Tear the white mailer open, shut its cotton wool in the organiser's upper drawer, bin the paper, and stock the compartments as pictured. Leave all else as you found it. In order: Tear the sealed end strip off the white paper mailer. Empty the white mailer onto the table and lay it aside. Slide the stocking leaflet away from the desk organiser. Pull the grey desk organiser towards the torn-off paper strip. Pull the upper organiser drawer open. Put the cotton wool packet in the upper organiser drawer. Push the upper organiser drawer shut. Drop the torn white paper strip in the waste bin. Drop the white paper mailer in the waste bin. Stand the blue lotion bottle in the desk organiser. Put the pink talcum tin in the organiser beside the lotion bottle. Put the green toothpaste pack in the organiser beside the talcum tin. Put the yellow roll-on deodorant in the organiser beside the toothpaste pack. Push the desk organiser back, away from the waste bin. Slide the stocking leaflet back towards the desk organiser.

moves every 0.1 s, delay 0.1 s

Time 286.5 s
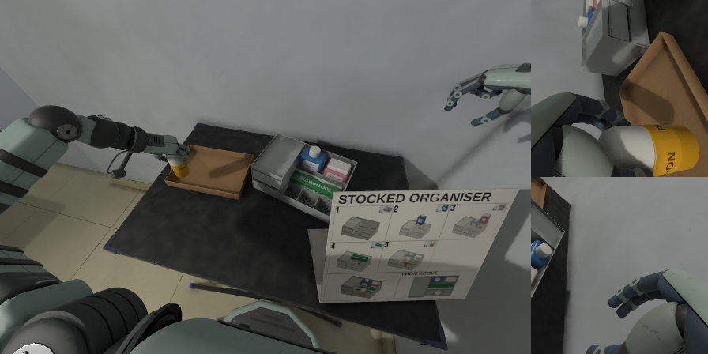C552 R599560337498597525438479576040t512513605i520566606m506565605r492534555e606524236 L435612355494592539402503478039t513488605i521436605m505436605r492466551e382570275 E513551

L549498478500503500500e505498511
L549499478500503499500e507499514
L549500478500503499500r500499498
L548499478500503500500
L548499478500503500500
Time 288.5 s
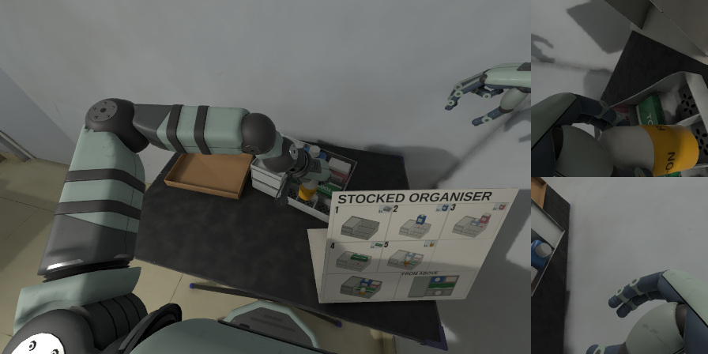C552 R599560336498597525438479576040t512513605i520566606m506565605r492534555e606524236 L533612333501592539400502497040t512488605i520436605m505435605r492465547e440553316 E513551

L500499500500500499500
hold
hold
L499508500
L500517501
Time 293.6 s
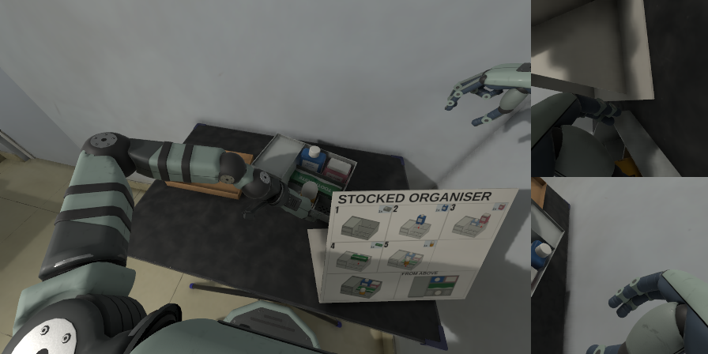C552 R599559337498597525438479576040t512513605i520566606m506565605r492534555e606524236 L527634323530584545417500555081t513510603i520411604m505410606r492466555e426570316 E513551

L502516503
L502508505
L503501508
L504499509
L505499510500499500500
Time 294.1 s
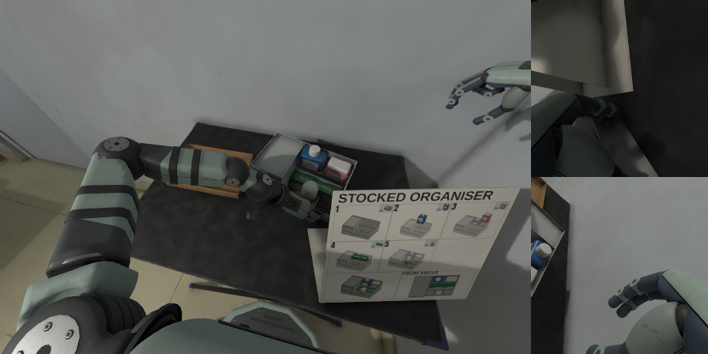C552 R599559337498597525438479576040t512513605i520566606m506565605r492534555e606524236 L529640326530584545417500555081t513510603i520411604m505410606r492466555e429574317 E513551

L506498513501497500500
L508499517501496500500
L510499521500496499500t498501500m498502500
L510499524500495499500t497501500m498503500e513504503
L511498525501494500500t496500500e515504503
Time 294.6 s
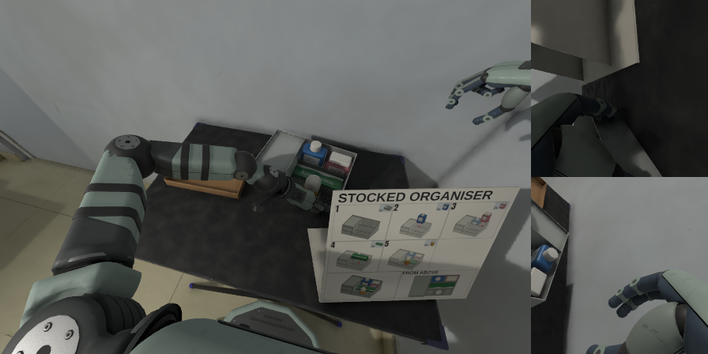C552 R599559337498597525438479576040t512513605i520566606m506565605r492534555e606524236 L533640334528584546414500551081t515511603i520411604m507409605r492466555e433574318 E513551

L512499526501494500500m497503500
L512499526500495500500t495500499
L512498526500495499500
L512498526501494499500
L512498526501494500500m499501501
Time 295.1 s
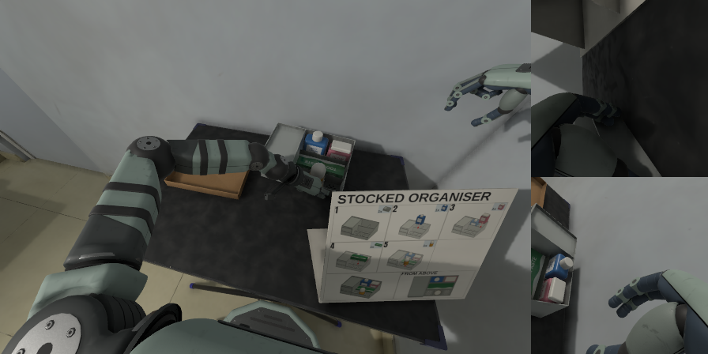C552 R599560337498597525438479576040t512513605i520566606m506565605r492534555e606524236 L539641347523584549410500543081t513510603i520411604m505411605r492466555e442575320 E513551

L512498525501495500500
L510498523501495500500t495500500
L508499520500496500500t497500500e517504499
L507499517500496500500t495500500m499500500e515507499
L506499513t494500499e514503499
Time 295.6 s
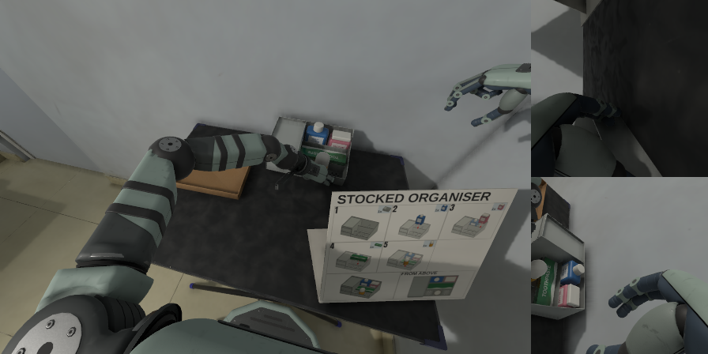C552 R599560337498597525438479576040t512513605i520566606m506565605r492534555e606524236 L545641359519584551406500535081t513511603i520411604m505411605r492466555e452576320 E513551

L504499510501498499500e509502499
L503498508501498499500t496499500
L501499506
Lt497498500m500499500
Lt497498500
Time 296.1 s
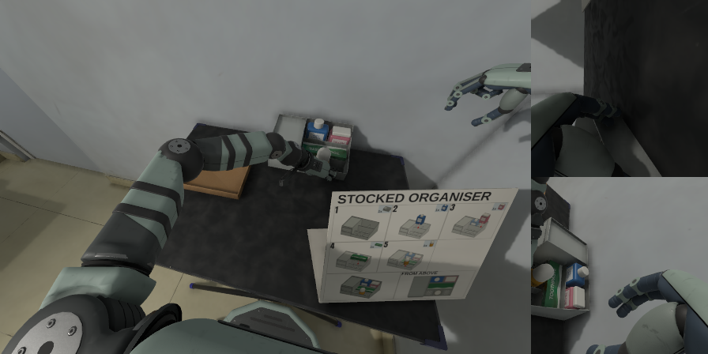C552 R599560337498597525438479576040t512513605i520566606m506565605r492534555e606524236 L548641363517584552405500532081t511512603i520411604m505411605r492466555e456577320 E513551

hold
Lm501500500
Lt498499500
Lt499499500
hold
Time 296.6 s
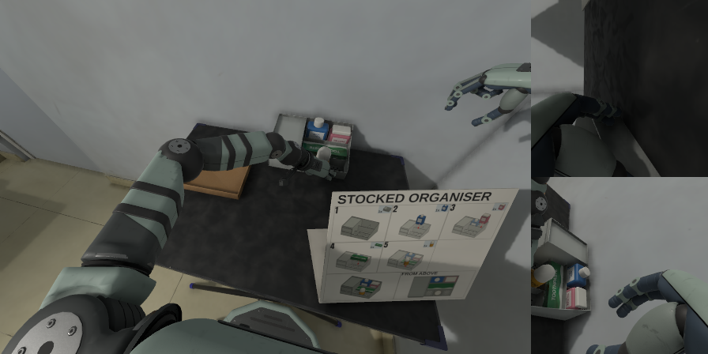C552 R599560336498597525438479576040t512513605i520566606m506565605r492534555e606524235 L548641363518584552405500532081t510510603i520411604m505410605r492466555e456577319 E513551

hold
hold
Lt500500499
hold
Lt502501500
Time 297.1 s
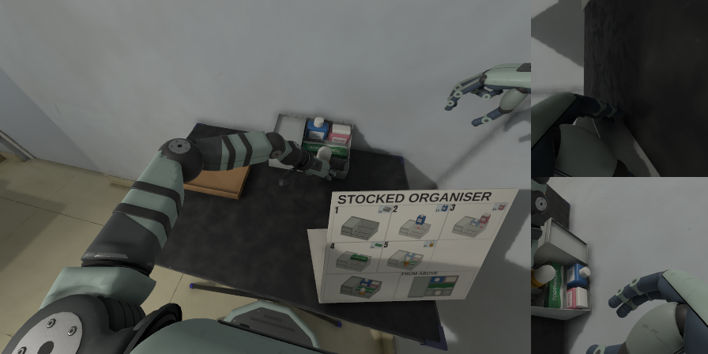C552 R599560336498597525438479576040t512513605i520566606m506565605r492534555e606524235 L547641363518584552405500532081t510509602i520411604m506410605r492466555e456577319 E513551

hold
Lt502501501
L498499497
L494497487
L489495476499499500500
L485494470496495499500
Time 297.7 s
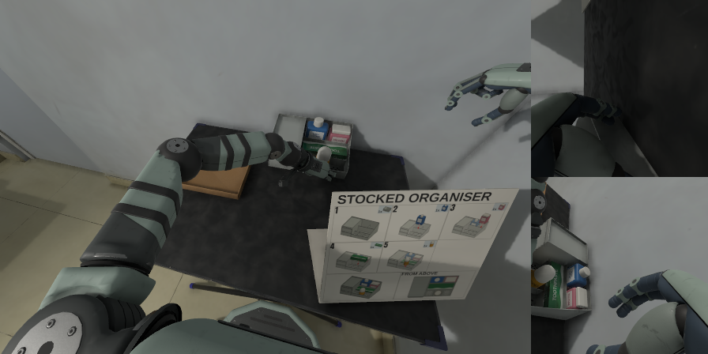C552 R599560336498597525438479576040t512513605i520566606m506565605r492534555e606524235 L547641361518584552405500532081t513511603i520411604m506410605r492466555e454576319 E513551

L484494470493491497500
L485495474490489496500e478506499
L486496478488487496500
L486497480488487496500
L487496480488487496500
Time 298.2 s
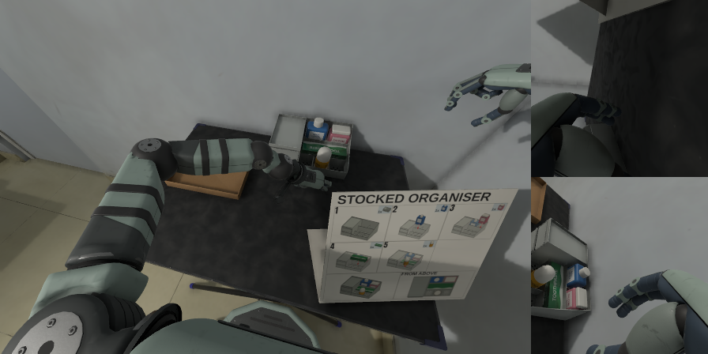C552 R599560336498597525438479576040t512513605i520566606m506565605r492534555e606524236 L539638346514590542401508515081t513511603i520411604m506410605r492466555e442577319 E513551

L486496480488486496500
L486496480488486496500
L486496479489487496500
L486496479489487496500
L486495480488486496500
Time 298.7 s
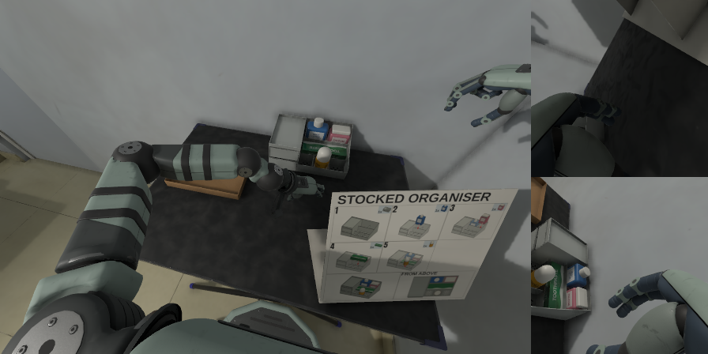C552 R599560336498597525438479576040t512513605i520566606m506565605r492534555e606524236 L532637335512596524402516487081t513511603i520411604m506410605r492466555e433578318 E513551

L486496481488487497500e488505497
L489497484491489497500e490504498
L492498488493492498500e493502499
L495498493496496499500e497500499
hold
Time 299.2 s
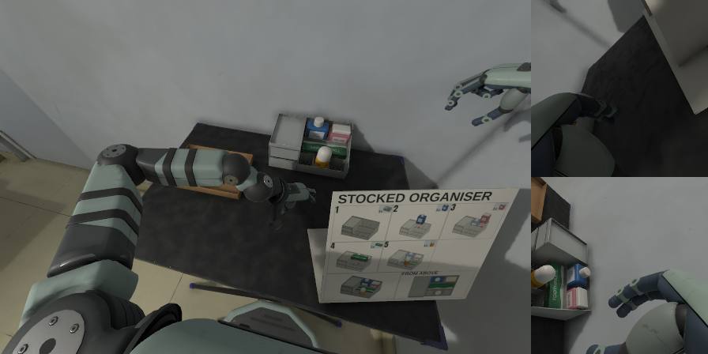C552 R599560337498597525438479576040t512513605i520566606m506565605r492534555e606524236 L526635326514599509408516463081t513511603i520411604m506410605r492466555e427578316 E513551

hold
hold
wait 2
R499496499e500497502 L499496499e500497500
R499491499e500492502 L499491499e500492500
R499485499e500486502 L499485500e500486500
